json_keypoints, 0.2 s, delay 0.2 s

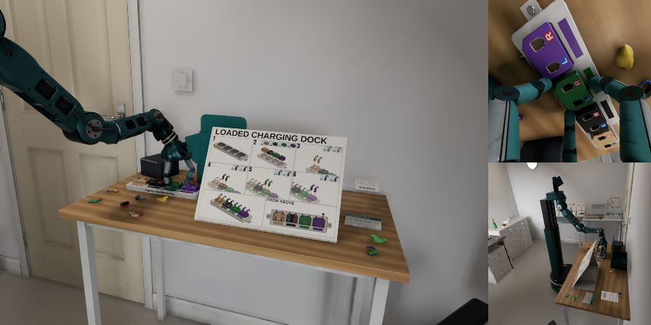R 608 -156 36, 0 0 -100, -53 85 0, 63, tips 0 -39 153, 36 21 153, -34 20 152. Base. Camera -416 -767 446, 91 31 -27, 33 -94 3
{"arm": {"points": [607.9, -155.5, 155.6, 630.2, -191.2, 35.8, 586.0, -120.5, 35.5], "thumb": [0.0, -39.5, 152.6], "index": [35.7, 20.6, 152.5], "middle": [-34.1, 19.7, 152.5]}, "base": [0.0, 0.0, 0.000]}

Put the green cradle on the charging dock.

{"arm": {"points": [607.9, -155.6, 175.1, 631.2, -192.6, 55.3, 585.3, -119.1, 55.0], "thumb": [0.0, -40.0, 152.5], "index": [38.5, 22.3, 152.6], "middle": [-34.8, 20.2, 152.4]}, "base": [0.1, 0.0, 0.000]}
